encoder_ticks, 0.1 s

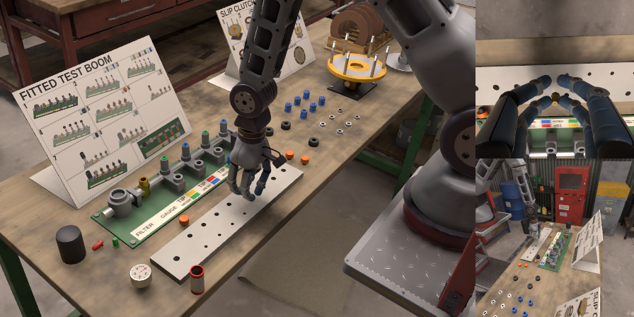R joints -11 40 129 1 11 -80, 632 77 870, -1 0 -100, 1 100 0, 7, tips 18 -12 146, 18 11 146, -18 13 147, -18 -12 147. Torso joints 504. Base. Camera 162 734 1576, 48 -63 -61, -78 -63 3
1926,2502,3521,2058,2176,1143,7,18,-12,146,18,11,146,-18,13,147,-18,-12,147,504,0,0,2048

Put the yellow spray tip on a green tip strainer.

1919,2507,3426,2055,2265,1153,7,18,-12,147,18,11,146,-18,9,146,-18,-9,146,504,0,0,2048
